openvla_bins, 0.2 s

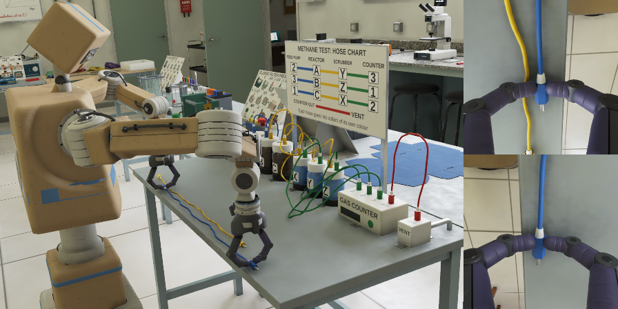R 50 276 1268, 7 95 29, 90 -19 40, 8, tips 0 -14 130, 0 11 131. L -245 127 1866, 8 96 27, -90 18 -39, 9, tips 0 13 130, 0 -12 130. Base. Camera 629, -7 -96 -28

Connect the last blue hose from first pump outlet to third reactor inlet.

127 115 130 139 129 126 0 128 129 128 128 127 127 131 117 120 123 126 118 0 128 128 128 128 128 128 128 128 128
